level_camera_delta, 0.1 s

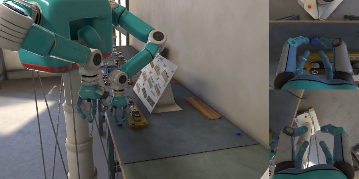R -156 395 817, -1 100 0, -100 -1 4, 44, tips 0 -29 123, 29 0 123, 0 29 123, -29 0 123. L -77 556 1117, 0 100 0, -85 0 53, 36, tips 0 25 123, 24 0 123, 0 -24 124, -25 0 123. Base. Camera 597, 0 34 94, 100 1 0

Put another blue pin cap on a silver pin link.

R500500500t500500500i499500500m500500500r500500500 L498514501501500501501t500500500i500500500m500500500r501500500 B500500500
